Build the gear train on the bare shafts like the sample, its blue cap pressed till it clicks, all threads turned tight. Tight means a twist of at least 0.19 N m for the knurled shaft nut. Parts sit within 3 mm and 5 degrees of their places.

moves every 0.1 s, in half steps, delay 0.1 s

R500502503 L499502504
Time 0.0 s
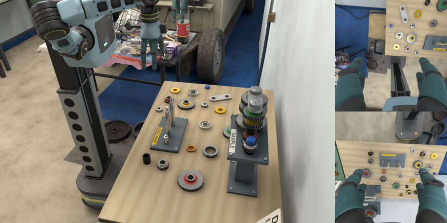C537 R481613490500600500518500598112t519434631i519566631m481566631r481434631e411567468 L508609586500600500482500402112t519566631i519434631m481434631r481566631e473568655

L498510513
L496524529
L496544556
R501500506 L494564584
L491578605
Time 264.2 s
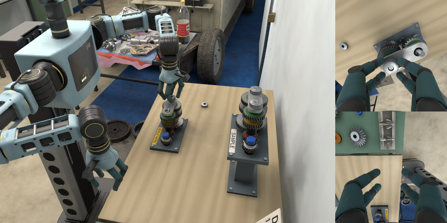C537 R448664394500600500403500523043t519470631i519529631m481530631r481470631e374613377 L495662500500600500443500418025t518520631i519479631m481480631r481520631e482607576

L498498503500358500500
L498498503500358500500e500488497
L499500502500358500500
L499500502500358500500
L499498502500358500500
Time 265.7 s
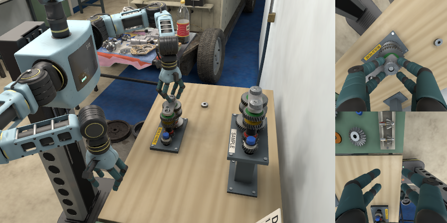C537 R448664394500600500403500523043t519470631i519529631m481530631r481470631e374613377 L495662500501600500575499566025t518520631i519479631m481480631r481520631e482604576

L499500502500440500500
hold
L498498503500492500500
hold
hold
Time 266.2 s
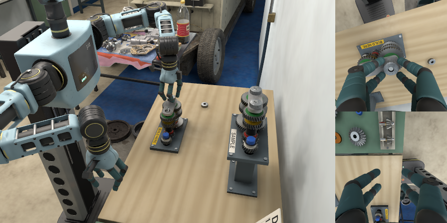C537 R448664394500600500403500523043t519470631i519529631m481530631r481470631e374613377 L495662500500600500548500588025t518520631i519479631m481480631r481520631e482603576

L499500502500502500500t500495500i500504500m500504500r500494499
L499502502500504500500
L499502502500506500500t500495500m500504500r500494500
L498500503500514500500t500495500i500504500m500504500r500495500
L498500503500550500500t500495500i500504500m500504500r500501500
L496500502500590500500t500495500m500499500
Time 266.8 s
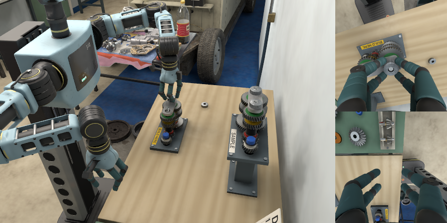C537 R448664394500600500403500523043t519470631i519529631m481530631r481470631e374613377 L495663500500600500549500587016t518515631i519483631m481483631r481515631e482603576

L497500500500622500500t501500500i500504500m500499500
L496500502500636500500t500501500i500504500
L498498503500640500500i500504500
L499498502498642499500i500504500
L499498502500642500500i500504500e500500500
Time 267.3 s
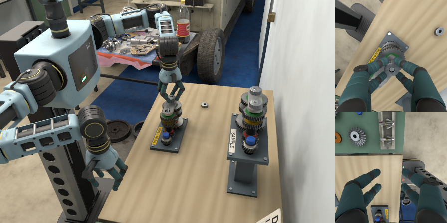C537 R448664394500600500403500523043t519470631i519529631m481530631r481470631e374613377 L495663500500600501592500539008t519512631i519488631m481483631r481518631e482605576

L500500500500644500500t500498499i500502499m500503499r500497499
L499498502500644500500t500494498i500508497m500509497r500490497
L497498500500644500500t500490496i500513493m500515494r500484494
L497498500500642500500t500490495i500515492m500515493r500483493
L496498499500642500500t499491496m500514494
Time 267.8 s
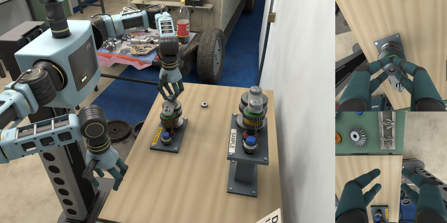C537 R449664395500600500403500523043t519470631i519529631m481530631r481470631e374613377 L495663501500600500578500438004t519510630i519490631m481486630r481516631e482606576

L496496499500644500500i500513494
L494496501499644502500
L494496501499644502500e500500500
L493496500500644500500
L492496501498644499500
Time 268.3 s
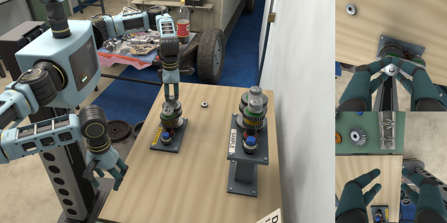C537 R449664394500600500403500523043t519470631i519529631m481530631r481470631e374613377 L496663500500600500492500400000t519508629i519492630m481487630r481515631e482607576

L492496501498644499500
L492496504500642500500
L492496504500642500500
L492496504500644500500
L494496505500644500500
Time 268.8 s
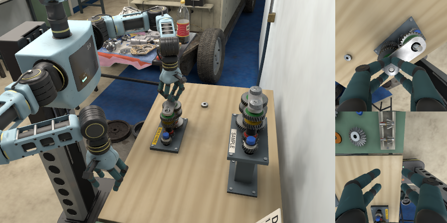C537 R449664394500600501403500523043t519470631i519529631m481530631r481470631e373613377 L496663500500600500413500450000t519507629i519492630m481487630r481515630e482608576

L494496505500644500500
L495496506500644500500e501498496
L495496506500644500500e501496496
L495496506502642501500
L497496508502642501500
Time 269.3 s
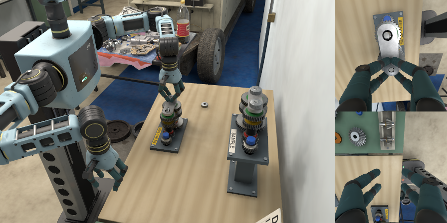C537 R448664394500600500403500523043t519470631i519529631m481530631r481470631e374613377 L495663500500600500410500544000t519507629i519492630m481487630r481515630e482608576

L497496508500636500500
L498496506500600500500
L498496506500558500500
hold
hold
